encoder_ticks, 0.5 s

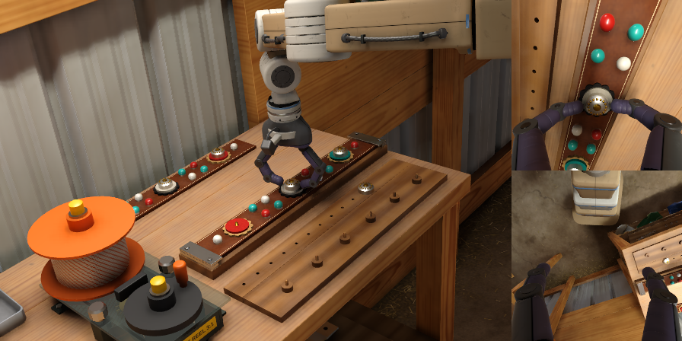R joints 136 -11 -98 91 -70 44 107, 284 17 304, 0 0 -100, 0 100 0, 126, tips 0 -74 146, 0 74 147. L joints 85 49 -104 63 -73 5 -31, 429 469 36, 0 0 -100, 73 69 0, 34, tips 0 26 130, 0 -24 130. Torso joints 579. Base. Camera -618 887 717, 83 -28 -49, -37 -92 -11
3590,1925,930,3087,1252,2544,3264,126,0,-74,146,0,74,147,3020,2602,870,2768,1218,2101,1697,34,0,26,130,0,-24,130,579,0,0,2048

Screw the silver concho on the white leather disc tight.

3592,1925,931,3086,1251,2546,3263,126,0,-74,146,0,74,147,3011,2600,892,2761,1205,2091,2449,34,0,26,130,0,-24,130,578,0,0,2048
